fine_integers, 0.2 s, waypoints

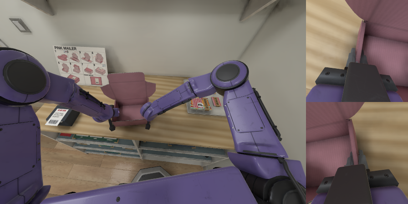R 516 -37 846, 56 -3 -83, -4 -100 0, 14. L 532 188 848, 54 -2 -84, -4 -100 0, 13. Base. Head -8 52. Camera 123 -10 1449, 61 -8 -79, -14 -99 0
51614,-3718,84592,29880,-566,9173,1410,53232,18754,84800,29986,-644,8875,1307,0,0,0,-1378,9086

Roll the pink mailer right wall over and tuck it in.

51379,-3791,83754,29753,-589,9716,2410,53329,18754,84785,29996,-681,8881,10,-17,-1,0,-1376,9086
